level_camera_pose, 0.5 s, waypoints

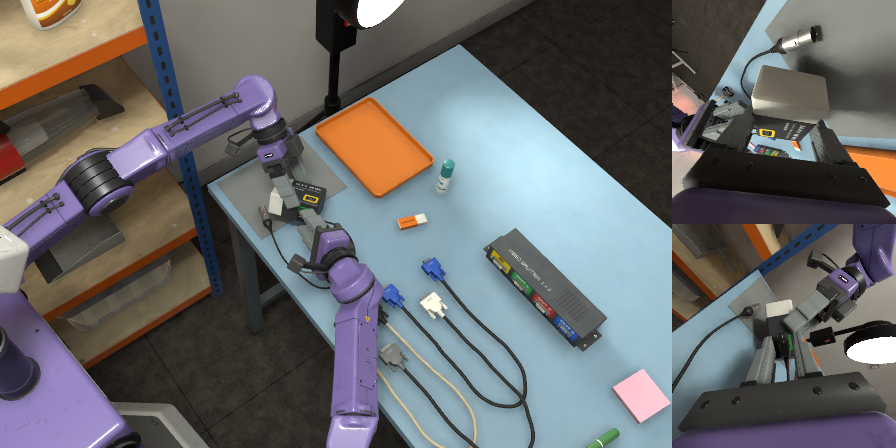R -10 1150 705, -44 31 84, 13 -91 40, 28. L -31 1163 788, 40 77 -49, 26 42 87, 75. Camera 2024, 3 85 52, 100 -4 0
R497787426456531584513409540028 L492791447540577451526542587075

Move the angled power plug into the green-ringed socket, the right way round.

R502775417456531584513409540055 L494791448537581455543527586064
